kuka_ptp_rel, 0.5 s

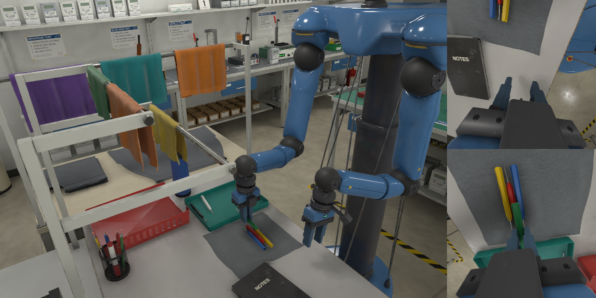R joints -15 10 96 0 -107 -71, 479 -107 60, -1 0 -100, 100 -6 -1, 13. L joints -15 -9 122 -2 -102 -79, 395 139 82, 18 -1 -98, -98 6 -18, 41. Torso joints 675. Base. Camera 1057 674 834, -48 -76 -45, -83 56 -5

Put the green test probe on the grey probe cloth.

R: PTP_REL {A1 -6.43, A2 0.46, A3 -2.59, A4 0.07, A5 2.13, A6 6.44}
R: GRIP(9.5)
